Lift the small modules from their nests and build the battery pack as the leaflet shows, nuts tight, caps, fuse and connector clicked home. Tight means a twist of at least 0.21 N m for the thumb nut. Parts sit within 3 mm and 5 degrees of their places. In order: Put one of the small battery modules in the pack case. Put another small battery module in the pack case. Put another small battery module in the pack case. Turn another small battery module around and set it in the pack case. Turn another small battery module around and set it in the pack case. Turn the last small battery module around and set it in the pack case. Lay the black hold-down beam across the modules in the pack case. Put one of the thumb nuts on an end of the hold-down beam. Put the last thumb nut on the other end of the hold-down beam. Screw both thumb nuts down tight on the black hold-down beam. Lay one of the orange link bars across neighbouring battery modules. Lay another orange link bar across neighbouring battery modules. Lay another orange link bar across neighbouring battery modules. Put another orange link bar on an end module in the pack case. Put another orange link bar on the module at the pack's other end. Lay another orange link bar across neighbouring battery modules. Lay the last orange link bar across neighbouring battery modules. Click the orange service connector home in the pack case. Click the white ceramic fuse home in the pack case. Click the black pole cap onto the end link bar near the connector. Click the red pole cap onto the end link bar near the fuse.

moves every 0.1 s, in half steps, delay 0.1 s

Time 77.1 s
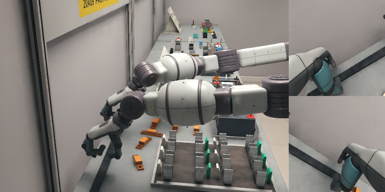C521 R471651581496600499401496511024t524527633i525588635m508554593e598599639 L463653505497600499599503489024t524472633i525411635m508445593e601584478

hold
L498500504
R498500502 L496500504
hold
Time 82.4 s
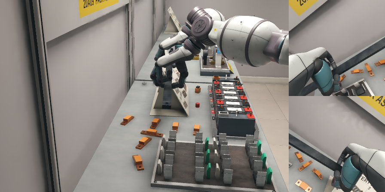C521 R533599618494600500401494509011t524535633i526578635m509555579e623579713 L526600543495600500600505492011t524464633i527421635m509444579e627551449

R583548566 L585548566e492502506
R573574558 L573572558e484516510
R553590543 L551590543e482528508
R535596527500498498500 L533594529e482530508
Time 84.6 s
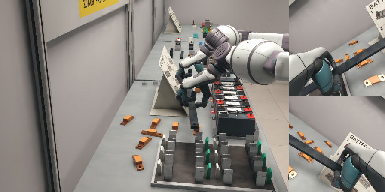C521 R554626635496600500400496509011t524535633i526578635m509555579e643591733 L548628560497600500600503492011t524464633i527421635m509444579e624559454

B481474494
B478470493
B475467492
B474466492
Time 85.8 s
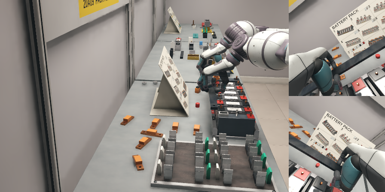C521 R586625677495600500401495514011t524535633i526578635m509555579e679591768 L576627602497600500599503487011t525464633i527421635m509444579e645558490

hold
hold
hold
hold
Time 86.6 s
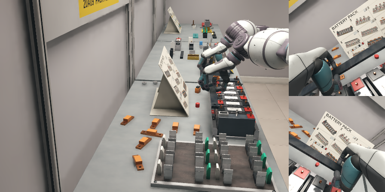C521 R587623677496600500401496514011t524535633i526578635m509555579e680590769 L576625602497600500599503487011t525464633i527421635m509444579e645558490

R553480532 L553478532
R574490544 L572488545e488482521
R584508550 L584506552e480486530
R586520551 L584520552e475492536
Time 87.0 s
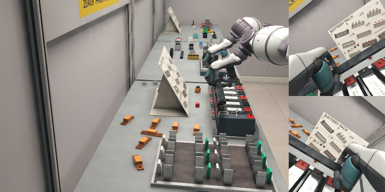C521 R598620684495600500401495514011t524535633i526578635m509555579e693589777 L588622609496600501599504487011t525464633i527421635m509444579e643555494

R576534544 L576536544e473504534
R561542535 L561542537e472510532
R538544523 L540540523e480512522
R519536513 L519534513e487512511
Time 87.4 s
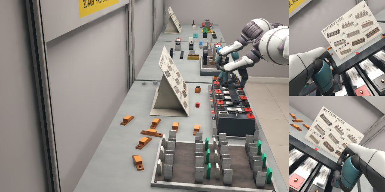C521 R613628693495600500401495514011t524535633i526578635m509555579e709590784 L603630618496600500599504487011t524464633i527421635m509444579e637557500

R506518504502500498500 L506518504
R502506500 L502506500500500498500
hold
hold
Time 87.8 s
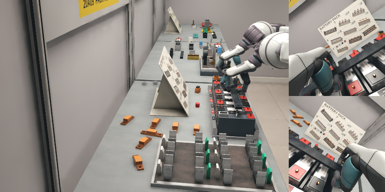C521 R614632693496600501401496514011t524535633i526578635m509555579e710591784 L604634619497600500599503487011t525464633i527421635m509444579e637558501

hold
R500502496 L498498496
R498504494498500500500 L496500494
R497504492 L495500492
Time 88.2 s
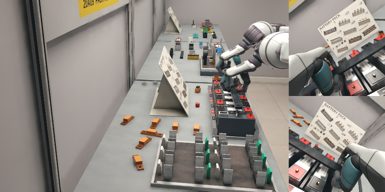C521 R615632693496600501401496514011t524535633i526578635m509555579e709591784 L604634619497600500599503487011t525464633i527421635m509444579e637558501

R497504492 L495500492
R500506496 L498502496
R500508498 L500506498
R500510500 L502508500t502490496i501509496
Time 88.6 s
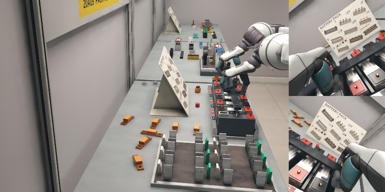C521 R614633692496600500401496514011t525535633i526578635m509555579e708592784 L603635617497600500599503487011t524464633i527421635m509444579e637559500

R500510500 L502508500
R500510500 L500508500
R502510500 L500508500
R502510500 L500508500
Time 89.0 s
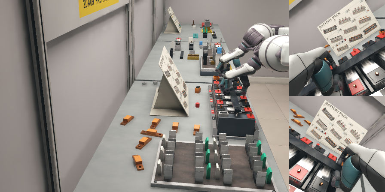C521 R614636692496600500401496514011t525535633i526578635m509555579e708593784 L603637617497600500599503487011t525464633i526421635m509444579e637560500

R502510500 L500508500
R500510500 L500508500
R500510500 L502508500
R500508500 L502508500
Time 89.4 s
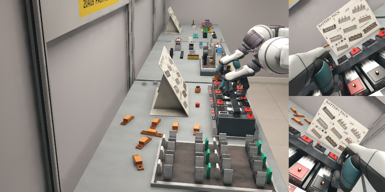C521 R614638692496600500401496514011t525535633i526578635m509555579e709594784 L603639617497600500599503487011t525464633i526421635m509444579e637562500

R500508500 L500508500e498500504
R500510500 L500508500e498500504
R502510500 L500508500e498502504
R502510500 L502510500e498504502
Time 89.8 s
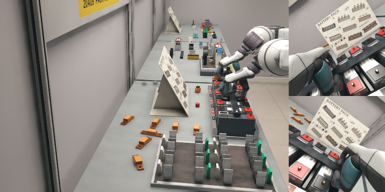C521 R614640692496600500401496514011t525535633i526578635m509555579e709595784 L603642617497600500599503487011t525464633i526421635m509444579e636562500

R500508500 L502508500
R500506500
R500498500 L500498500
hold
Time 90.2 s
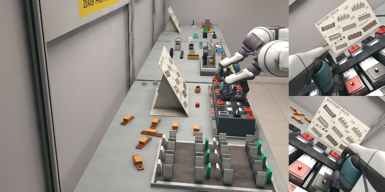C521 R614641692496600500401496514011t524535633i526578635m509555579e709595784 L604643617497600500599503487011t525464633i526421635m509444579e636563500

hold
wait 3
Rt500505498i501494497m500501500 Lt501494498i501506498
R500496498t500501500i500499500m500501500 L500496498t500499500i500501500
Rt500499500i500501500m500499500 L500494498t500501500i500499500
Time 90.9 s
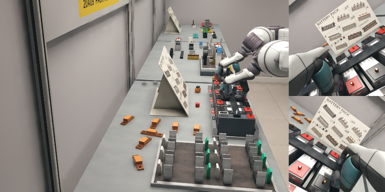C521 R614641692496600500401496514012t524535633i526579636m509556579e709595783 L603643617497600500599503487012t525465633i526421635m509444579e636563500

R500494500m500499500 L500492500498500500500
R500486500t500499499i500500499 L500488500t500501499i500499499
R500476500t500499500i500501500 L500480500t500501500
R500462500t500496500i499504500 L500464500t500504500i499495500m500501502
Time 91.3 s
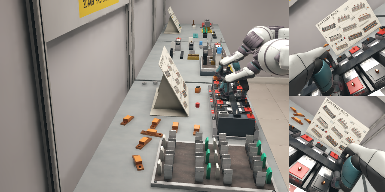C521 R614638692496600500401496514013t524534633i526580635m509555579e708594783 L603640617497600499599503487014t525466633i526419635m509444579e636561500

R500452500t500494501i499508500m500499506 L500452500t500506500i499493500m500501507
R502466500t500496500m500500507 L502466500t499504500m500502509
R500488500m500501509 L502488500t500502500m499501509
Rm500500508 L500500500500500500500m499500507
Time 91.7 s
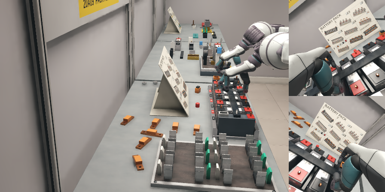C521 R614631692496600500401496514022t524528633i525588635m509554587e708592783 L604633617497600500599503487021t524471633i525413635m509447588e637559500

Rm500500506
R500500500
L500500500m500499501
R502494500500508500500 L498496496e504492498
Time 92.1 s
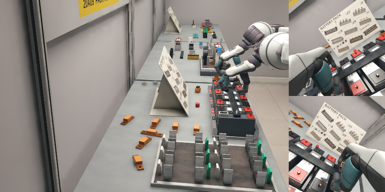C521 R614632692496600500401496514022t524528633i525588635m509554592e708592783 L603633617497600500599503487022t525472633i525412635m508446592e637559500

R500486500500522500500 L491488491e509488489
R498480500500542500500 L482482479e517490481
R498478498500564500500 L471480468
R500482496502578498500e402494453 L460484455
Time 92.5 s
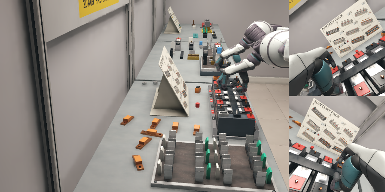C521 R614628692496600500409496542022t524528633i525588635m509554592e699592780 L600630613497600499599503487022t525472633i525412635m508445593e641557496

R498484496502584498500e398460448 L452482446
R498486498504576498500e410432451 L454484447
R500488498504560498500e433410459 L465488459
R500492500504548498500e451398466 L471492468
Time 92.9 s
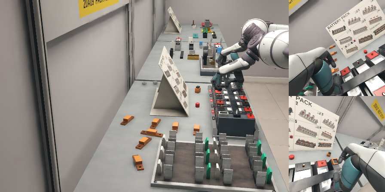C521 R614625691497600501443497582022t524528633i525588635m509554592e682580771 L591627603498600500599502487022t525472633i525412635m508445593e647558488

R498492502504544498500e459398465 L476492472
R500492502502550498500 L471494466
R500490500502564498500 L460492455
R498490500502576498500e457384437 L452488446
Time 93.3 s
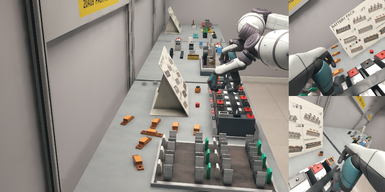C521 R614624692498600502477497597022t524528633i525588635m509554592e674561763 L584625596497600500599503487022t525472633i525412635m508445593e651558483

R496486498502582498500e463390437 L447488440
R500486498502586498500e469406436 L447488438
R500488500502586496500e477402434 L447488440
R498490502500588498500e484424445 L447490440
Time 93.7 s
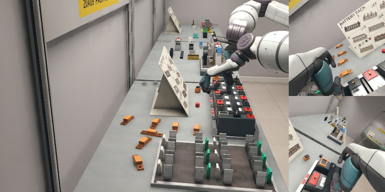C521 R614622692500600503537497593022t524528633i525588635m509554592e668540750 L573623583498600500599502487022t525472633i525412635m508445593e657560478

R496488502500588498500e488468469 L447490440
R498492500500586498500e491498489 L449492442
R498494500498584498500e496508500 L454492451
R498494502498578498500 L463494461
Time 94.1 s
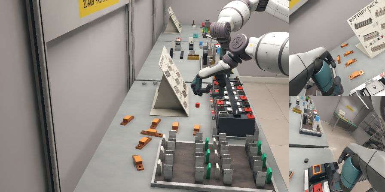C521 R614620691501600502585498553022t524528633i525588635m509554592e666536746 L563621571498600500599502486022t525472633i525412635m508445593e660561475

R500496502498560498500 L474496470
R500498500498540498500 L484498481
L491498491
R500500500500506498500 L498500496
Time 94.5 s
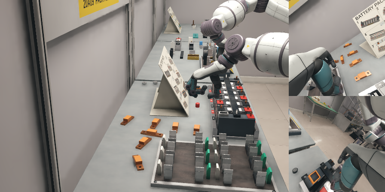C521 R614619692503600501597497524022t524528633i525588635m509554592e667537748 L559621566497600500599503487022t525472633i525412635m508445593e661562474

hold
R500502500
hold
hold
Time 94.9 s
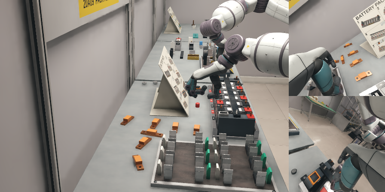C521 R614619692503600501597497524022t524528633i525588635m509554592e667538748 L559621566497600500599503487022t525472633i525412635m508445593e661562474

B505503500
B515510500
B529518500
B540525500
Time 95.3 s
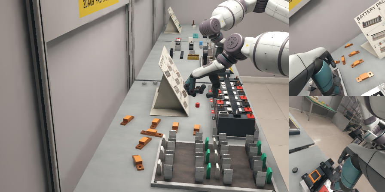C521 R609618690502600501597498524022t524528633i525588635m509554592e661538746 L554619564496600500599504487022t525472633i525412635m508445593e655562471

B547529500
B548530500
B545528501
B536522501
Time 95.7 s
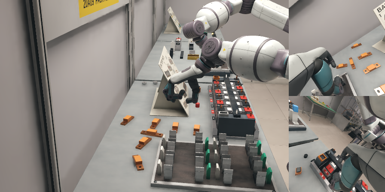C521 R585620679504600501597496524022t524528633i525588635m509554592e640538736 L530621553498600500599502487022t525472633i525412635m508445593e634562461

B523515500
B509506499
R510496503498500502500
hold
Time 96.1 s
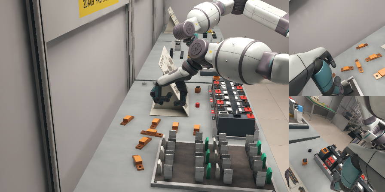C521 R579620676504600501597496524022t524528633i525588635m509554592e633538733 L524621551498600500599502487022t525472633i525412635m508445593e627562458

hold
hold
hold
hold
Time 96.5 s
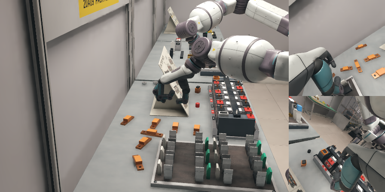C521 R580619676503600500597497524022t524528633i525588635m509554592e634538734 L525621551497600500599503487022t525472633i525412635m508445593e627562459

hold
hold
hold
R498500500
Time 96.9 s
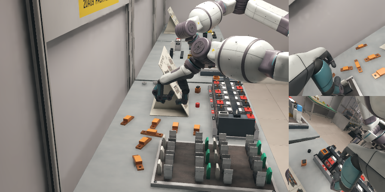C521 R580619677503600500597497524022t524528633i525588635m509554592e634538734 L525620551497600500599503487022t525472633i525412635m508445593e627562459

Rt500500501i500501502
Rt500493510i498509512
R502500500t501480519i497525518
Rt501466517i497532514
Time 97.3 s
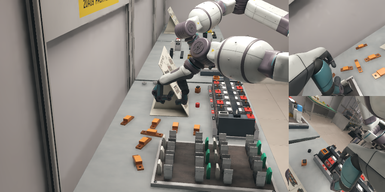C521 R580619676503600500597497524038t525520645i522601649m509554592e634538733 L525621551497600500599503487022t525472633i525412635m508445593e627562459

Rt498467507i499525504
Rt496480499
Rt497492498i501505498
Ri500507498
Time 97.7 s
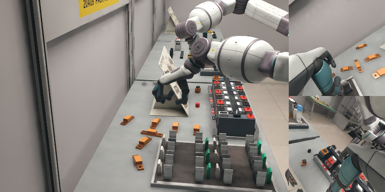C521 R580619676503600500597497524080t522488652i522622655m509554592e634538734 L525621551497600500599503487022t525472633i525412635m508445593e627562459

hold
Rt500499500
hold
hold
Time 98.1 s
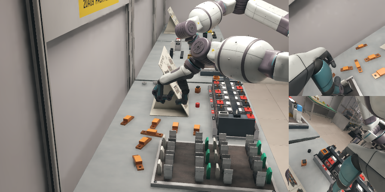C521 R580619676503600500597497524085t521486652i522629653m509554592e634538734 L525621551497600500599503487022t525472633i525412635m508445593e627562459

hold
R498472502500502500500t500503501i500497501
R492440507500508500500t500507502i500493502
R479406520500522500500t500510501i500491501e520466500
R465392537500540500500t500511501i500490501e522466502
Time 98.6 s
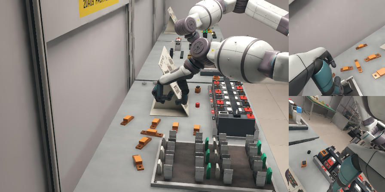C521 R579611677503600500598497520078t521491653i522624654m509554592e636534734 L525621551497600500599503487022t525472633i525412635m508445593e627562459

R446392558500562500500t500510500i500491500e522470504
R434408575500578500500t500510500i500490500e517482507
R424430584500586500500t500510500i500490500e511496507
R421446588500590502500t500510500i500490500e505504508
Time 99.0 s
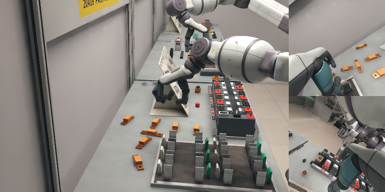C521 R567589690502600499596497473057t522505654i522610655m509554592e640529735 L525620551497600500599503487022t525472633i525412635m508445593e627562459

R421464590502590502500t500509500i500490500
R421474590502590502500t500509500i500489500e501532518
R423488592502592502500t500508500i500490500
R423500596502592502500t500509500i500495500
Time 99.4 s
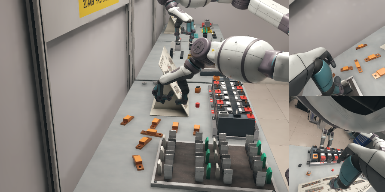C521 R551581708501600498560498420039t522516654i522597655m509554592e639535737 L525620551497600500599503487022t525472633i525412635m508445593e627562459

R423512598502592502500t500499500e504534522
R423524596502592502500t500505499i501492499m500500499e508542525
R423540598502592502500t500501500i500499500m500500501e508536523
R426556600502590504500t500502500i500498500m500500501e510530525
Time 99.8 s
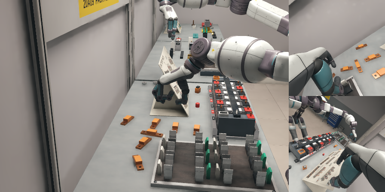C521 R535584729501600498497498400030t521522653i522590654m509554592e638542740 L525621551497600500599503487022t525472633i525412635m508445593e627562459

R429574598504584504500t500501500i500503500e516542529
R437592591504578502500i500501500
R446608578502568502500
R455620568502556504500
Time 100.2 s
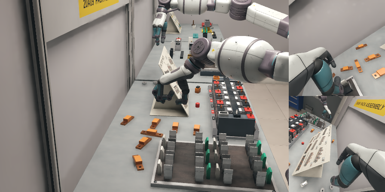C521 R521600748501600499442500418029t522523653i522592655m509554593e638551744 L525620551497600500599503487022t525472633i525412635m508445593e627562459

R466632553502544504500
R475638538502532504500
R486642523502520504500
R493636513502510502500
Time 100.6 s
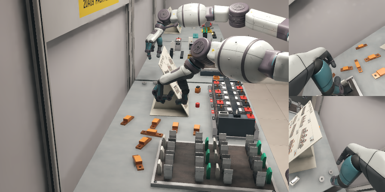C521 R514627758501600499422500438029t522523653i522592655m509554593e638563747 L525621551497600500599503487022t525472633i525412635m508445593e627562459

R498612506502504502500
R498578500
R500540500
hold
